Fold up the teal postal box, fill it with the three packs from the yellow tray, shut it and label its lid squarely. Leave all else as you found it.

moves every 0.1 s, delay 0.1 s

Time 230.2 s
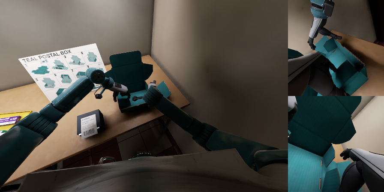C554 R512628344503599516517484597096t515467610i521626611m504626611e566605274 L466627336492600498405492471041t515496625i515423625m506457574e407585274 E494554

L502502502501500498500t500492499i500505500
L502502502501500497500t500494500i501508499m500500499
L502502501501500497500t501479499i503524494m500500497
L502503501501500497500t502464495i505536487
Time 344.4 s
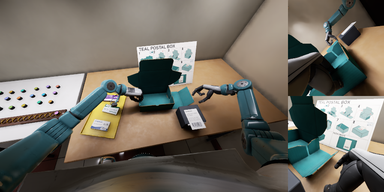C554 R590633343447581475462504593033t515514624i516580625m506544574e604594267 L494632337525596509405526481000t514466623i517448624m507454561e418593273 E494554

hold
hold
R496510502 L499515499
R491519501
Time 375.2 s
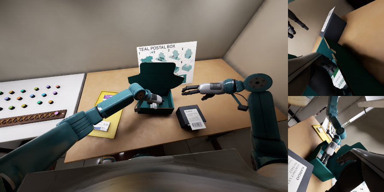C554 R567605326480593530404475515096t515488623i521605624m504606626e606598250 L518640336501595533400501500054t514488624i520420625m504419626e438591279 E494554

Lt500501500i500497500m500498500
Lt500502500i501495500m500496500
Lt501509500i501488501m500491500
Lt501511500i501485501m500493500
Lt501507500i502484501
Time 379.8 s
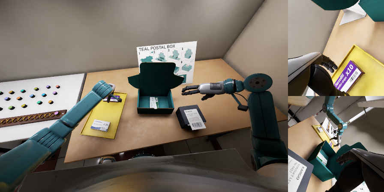C554 R567605326480593530404475515096t515488623i521605624m504606626e606598249 L443633346467594501494499400071t515496625i521410625m504410626e412596264 E494554

L501502500
L500509500501500500500t500495500i500503500m500502499
L500516501t500499500i500501500m500502500
L501517501501500500500t500494500i500504500m500502500
L501514500t500501500i500499500m501500500
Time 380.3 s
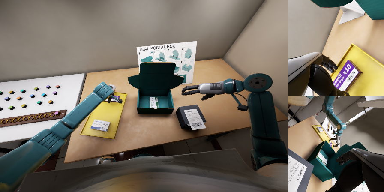C554 R567605326480593530404475515096t515488623i521605624m504606626e606598249 L443638346467594502494500400067t515494625i521412625m504412625e413597263 E494554

L500508499
hold
Li501498500
Lm499500500
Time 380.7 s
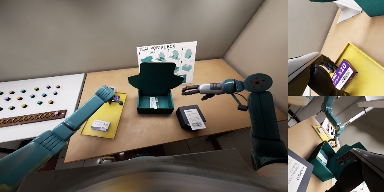C554 R567605326480593530404475515096t515488623i521605624m504606626e606598250 L443640346467594503494501400068t515494625i521412625m505411625e413598262 E494554

Lt500498500i501503500m499503500
Lt500492500i501508500m499509500
Lt500489500i500512500m500512500
Lt500490500i500512500m500512500
L500502499t500491500i500510500m500505500
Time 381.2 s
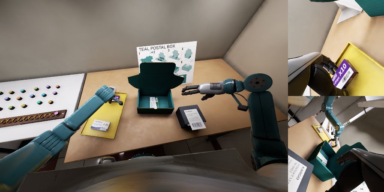C554 R567605326480593530404475515096t515488623i521605624m504606626e606598250 L443640347467594503494501400049t515485625i521421626m504422625e413598262 E494554

Lt500502500i500505500m501500500
Lt500499500i500502500m500501500
Lt500493499i500505499m500504499
Lt501485498i500509499m500506499
Lt501484497i500510498
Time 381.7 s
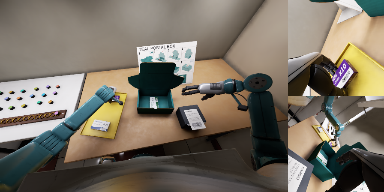C554 R567605326480593530404475515096t515488623i521605624m504606626e606598249 L443640347467594503494501400046t515484625i520424625m504423625e413598262 E494554

Lt501484497i500512498m500508498
Lt501484497
hold
hold
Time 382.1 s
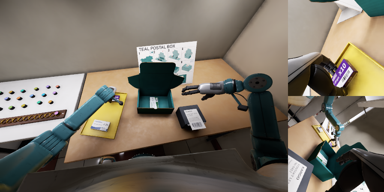C554 R567605326480593530404475515096t515488623i521605624m504606626e606598250 L443640347467594503494501400045t516483624i520424625m504424625e413598262 E494554

L500490498e495496504
L503479495498502500500
L511472490499509500500
L521472484500515500500
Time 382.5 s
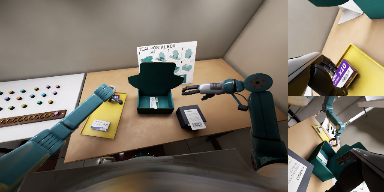C554 R567605326480593530404475515096t515488623i521605624m504606626e606598249 L444634345467595503491500400045t516484624i520425625m504424625e411596263 E494554

L526474481500517500500
L528477482500518500500
L530480484500518500500
L530483485500518500500
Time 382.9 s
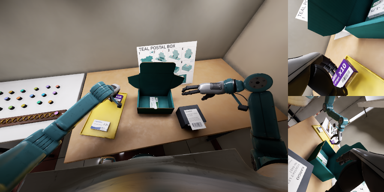C554 R567605326480593530404475515096t515488623i521605624m504606626e606598250 L456624338469594512466501406045t516484624i520425625m504424625e409595263 E494554

L532485487500518500500
L533487489500518500500
L533489491500518499500
L534491492500518499500
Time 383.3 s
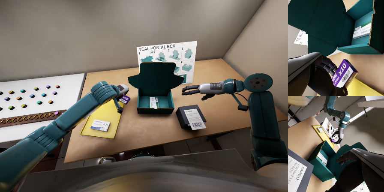C554 R567605326480593530404475515096t515488623i521605624m504606626e606598250 L470618333473594520442501418045t516484624i520425625m504424625e411594266 E494554

L534493493500518500500
L535495495500519500500t500484498m501507499
L534497497499518500500
L534499498499518500500
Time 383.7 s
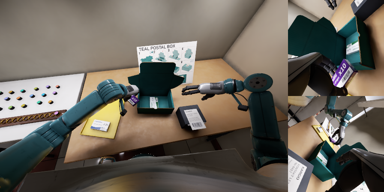C554 R567605326480593530404475515096t515488623i521605624m504606626e606598250 L486615330480594527420500440045t515484624i521425625m504425625e416592272 E494554

L534500500500518500500
L534501501500518499500
L533502503500518499500
L532503504500518500500
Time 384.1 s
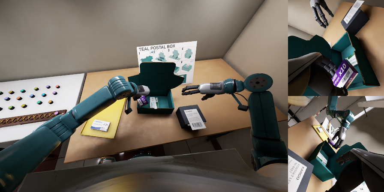C554 R567605326480593530404475515096t515488623i521605624m504606626e606598250 L501615331488594531407500463045t515484625i521425625m505425626e423590277 E494554

L530504506499518500500
L528505507499519500500
L526506509500518499500
L523509509500517499500
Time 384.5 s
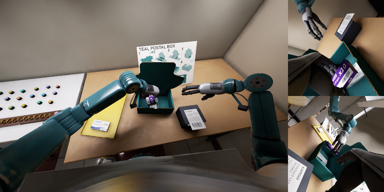C554 R567605326480593530404475515096t515488623i521605624m504606626e606598249 L512617334495595532401499486045t515484625i521425625m505425626e431586283 E494554

L515520506499511500500
L506529503500505500500
L501534500
L500533499
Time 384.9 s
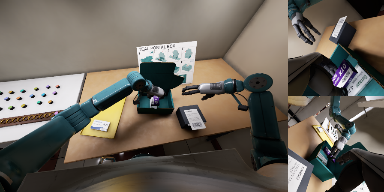C554 R567605326480593530404475515096t515488623i521605624m504606626e606598249 L518628336500595532400500500045t515484625i521425625m505425626e436587283 E494554

L500527499
L500518500
L500509500
hold
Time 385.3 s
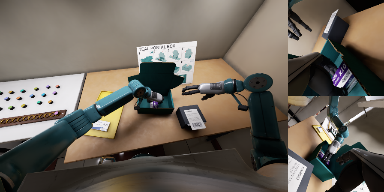C554 R567605326480593530404475515096t515488623i521605624m504606626e606598250 L518636336500595532400500500045t515485625i521426625m505425625e437590280 E494554

hold
L500500500500500500500
hold
hold
hold
L500500500
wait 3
Li500509498
L500501500t501492499i500504499m500503499
L500503500t500501500i500499500m500499500
L500503500499500500500
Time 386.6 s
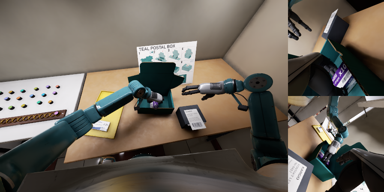C554 R567605326480593530404475515096t515488623i521605624m504606626e606598250 L518636336500595533400500500045t515485625i521425625m505425625e437590280 E494554

L499503500t500501500i500498500m500498500
Lt500502500i500498500m500498500
Lt500503500i500497500m500497500
Lt500508500i500490500m500491500
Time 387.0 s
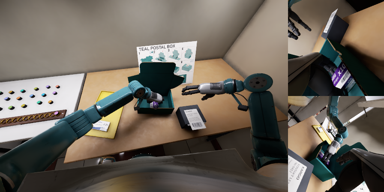C554 R567605326480593530404475515096t515488623i521605624m504606626e606598250 L518637336500595532400500500050t515487625i521423625m505422625e437590280 E494554

Lt500512500i500482500m500486500
Lt500509500
Li500493500
Li501500500
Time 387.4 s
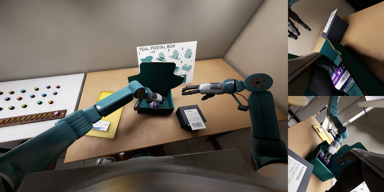C554 R567605326480593530404475515096t515488623i521605624m504606626e606598250 L518637336500595532400500500077t515499625i521406625m504408625e437590280 E494554

hold
hold
Li500501500
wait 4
L500492500
L500480500
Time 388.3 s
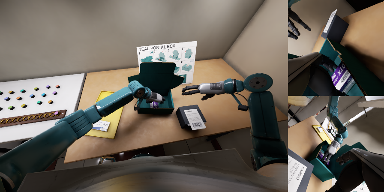C554 R567605326480593530404475515096t515488623i521605624m504606626e606598249 L518636336500595532400500500076t515499625i521408625m504408625e437589280 E494554

L500467500
L500457500
L493459498500505500500
L482470494500512500500
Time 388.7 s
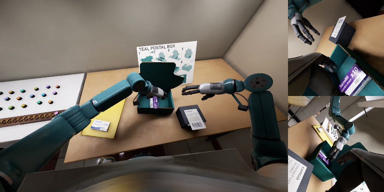C554 R567605326480593530404475515096t515488623i521605624m504606626e606598250 L516618335502595532400500505076t515499625i521408625m504408625e434585284 E494554

L473482491500517500500
L470489489499519500500
L469493489499519500500
L469496488500519500500
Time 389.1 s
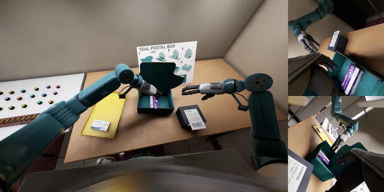C554 R567605326480593530404475515096t515488623i521605624m504606626e606598249 L505614331509595531404500528076t515499625i521408625m504408625e423581284 E494554

L468497488500519500500
L467498488499520500500
L466499487499520500500
L466501487499519500500
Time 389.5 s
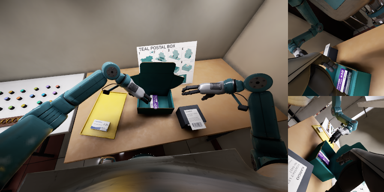C554 R567605326480593530404475515096t515488623i521605624m504606626e606598249 L490612324519595526418501557076t515499625i521408625m504408625e413580282 E494554

L466502486499519500500
L466503486500520500500
L465503486500520500500
L465504486499519500500
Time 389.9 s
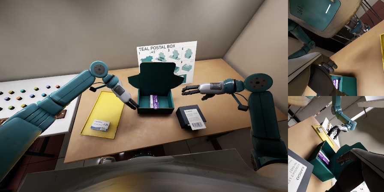C554 R567605326480593530404475515096t515488623i521605624m504606626e606598249 L475613318526594520437501578076t515499625i521408625m504408625e406578279 E494554

L465506486499519500500
L465508486500519500500
L465508485500519500500
L465509485500519501500
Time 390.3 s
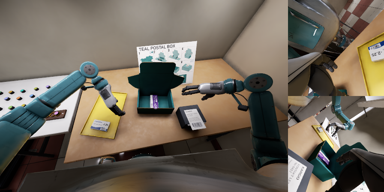C554 R567605326480593530404475515096t515488623i521605624m504606626e606598249 L463616312531594513458501591076t515499625i521408625m504408625e399577275 E494554

L465510485500519501500
L466511485499519501500e485488495
L466512485499519500500e483482497
L466513486500519500500e484483496
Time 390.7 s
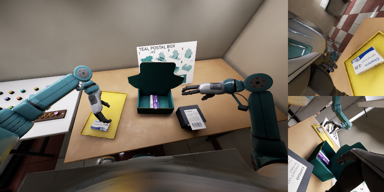C554 R567605326480593530404475515096t515488623i521605624m504606626e606598249 L448621305533594504485501599076t515499625i521408625m504408625e393572272 E494554

L466515486500519500500e486487495
L467516486500519501500e488489495
L473519488500516501500e493495495
L483522492500511500500
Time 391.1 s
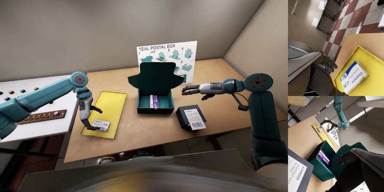C554 R567605326480593530404475515096t515488623i521605624m504606626e606598249 L435627299533594495512501599076t515499625i521408625m504408625e388568269 E494554

L492519496500505500500
hold
L499502500
L500500500
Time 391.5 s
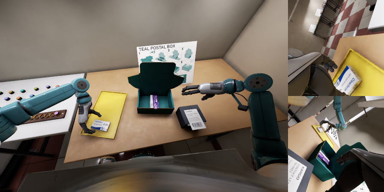C554 R567605326480593530404475515096t515488623i521605624m504606626e606598250 L432633298532594494516501599076t515499625i521408625m504408625e388569269 E494554

Lt501501500
L504502499t501499500i500502500m500501500
L509506498t501494501i500505501m500502500
L510511498t500499500i500502500m500501500
L506515499i500499500m500499500
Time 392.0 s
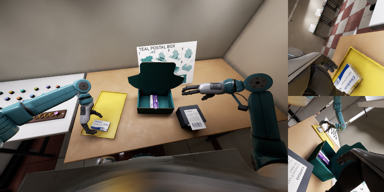C554 R567605326480593530404475515096t515488623i521605624m504606626e606598250 L435635298532594494516501599071t515496625i521411626m504409625e389571269 E494554

L502516500
L500513500
L500508500
hold
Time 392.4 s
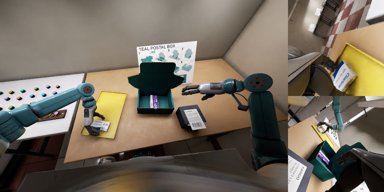C554 R567605326480593530404475515096t515488623i521605624m504606626e606598250 L436640298532594494516501599075t515498625i521409625m504408625e391573270 E494554

hold
Lt500498500i500504500m500503500
Lt500493500i500509500m500509500
Lt500490500i500512500m500512500
Lt500490500i500513500m500512500
L500502500t500490500i500511500m500505500
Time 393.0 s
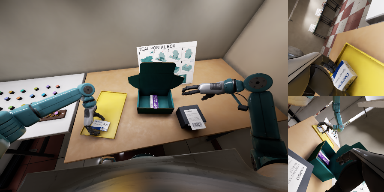C554 R567605326480593530404475515096t515488623i521605624m504606626e606598250 L436640297532594493516502599060t515491625i521415625m505417625e391573270 E494554

Lt500497500i500505500m500505500
Lt500503500i501505500m499500500
L500502501i501505500
hold
Lt500495499i500503500m500503499
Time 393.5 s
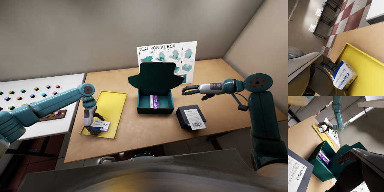C554 R567605326480593530404475515096t515488623i521605624m504606626e606598250 L436640297532594493516502599056t515491625i521420625m504420626e391573270 E494554

Lt501488499i500506500m501505499
Lt501483498i500510499m501506499
Lm500506499
Lt500485498i500513498m500509498
hold
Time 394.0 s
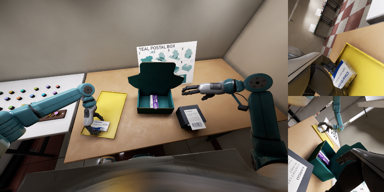C554 R567605326480593530404475515096t515488623i521605624m504606626e606598250 L436640297532594493516502599051t516487624i520421625m504421625e391573270 E494554

hold
Lt500485498
R499500500499500500500
R496499500497501502500
R493499501495501504500
R490498501492502505500
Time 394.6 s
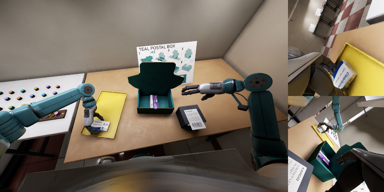C554 R566605326479594527405474517096t515488623i521605624m504606626e605598251 L436640297532594493516502599051t515487624i520422625m504422625e391573270 E494554

R487497500488502506500e502496510
R484495499485503507500e503495512
R482494499482504508500e502495513
R480493499480504509500e501495516 Li501510499
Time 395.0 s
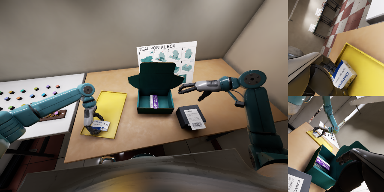C554 R559603325469595507409469528096t515488623i521605624m504606626e606596256 L436640297532594493516502599051t515487624i520422625m504422625e391573270 E494554

R479492498477504509500e501494517 L500502501501500500500
R479490498473505508500e500492519
R479488498470506507500e500491520
R479487498467507506500e501490521 L500502500
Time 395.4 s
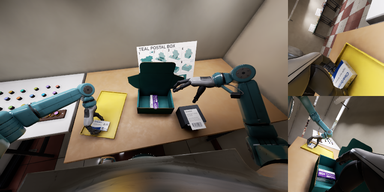C554 R550599323459589478415471543096t515488623i521605624m504606626e606593264 L436640297532595493516501599051t516487624i520421625m504422625e391573270 E494554

R480486498465507504500e502488521
R482485499463508502500e502486521
R484484501461509499500e501485521
R485484503459511497500e501484521
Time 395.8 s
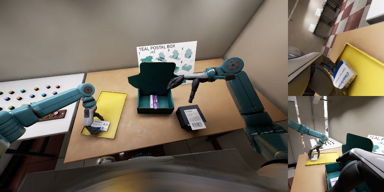C554 R541591320451561438422502563096t515488623i521605624m504606626e606587273 L436640297532595493516501599051t515487624i521422625m504422625e391573270 E494554

R487483505458512495500e502482520
R490484507457513493500e503481519
R492485510457514491500e503480518
R495486513457515489500e503479517
